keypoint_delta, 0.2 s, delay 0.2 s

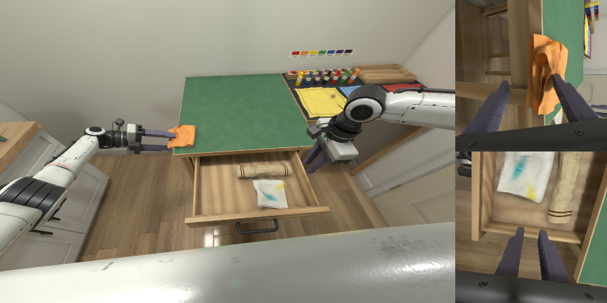R 285 459 267, 0 100 0, -7 0 100, 24. L -256 533 434, 84 46 29, 43 -89 14, 72. Base. Head -6 54. Camera 1321, 0 81 58, 100 0 0

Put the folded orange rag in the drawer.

R500500500 L503495502486531494516469504 B500500500 E499500
